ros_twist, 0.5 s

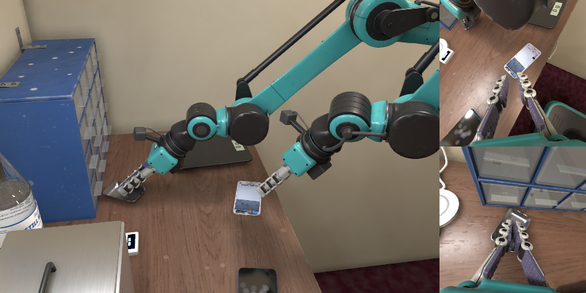R 900 -293 28, 71 -13 -69, -18 -98 0, 5. L 588 -157 95, 37 -44 -82, -76 -65 0, 20. Camera 803 531 607, -13 -85 -50, -99 15 0

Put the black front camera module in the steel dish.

right_twist: {linear: {x: 0.000, y: 0.000, z: -0.008}, angular: {x: 0.00, y: 0.00, z: 0.00}}
right_gripper: {position: 0.004}
left_twist: {linear: {x: 0.000, y: 0.000, z: 0.000}, angular: {x: 0.00, y: 0.00, z: 0.00}}
left_gripper: {position: 0.020}
